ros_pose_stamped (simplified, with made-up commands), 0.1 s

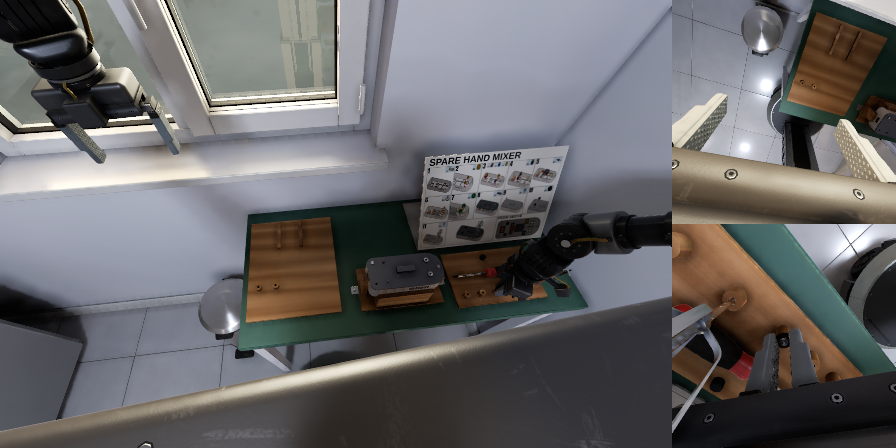R 310 -523 38, 0 0 -100, -83 56 0, 13. L 531 252 481, 0 0 -100, 0 -100 0, 110. Base. Camera 119 -13 801, 54 -10 -84, -18 -98 0
right_pose: {position: {x: 0.3100, y: -0.5229, z: 0.0381}, orientation: {x: -0.467, y: 0.884, z: -0.001, w: 0.001}}
right_gripper: {position: 0.0126}
left_pose: {position: {x: 0.5313, y: 0.2522, z: 0.4815}, orientation: {x: 1.000, y: 0.000, z: 0.000, w: 0.000}}
left_gripper: {position: 0.1100}
base: {forward: 0.0000, left: 0.0000, turn_left: 0.000}

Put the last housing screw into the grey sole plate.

right_pose: {position: {x: 0.3099, y: -0.5228, z: 0.0382}, orientation: {x: -0.468, y: 0.884, z: -0.001, w: 0.001}}
right_gripper: {position: 0.0000}
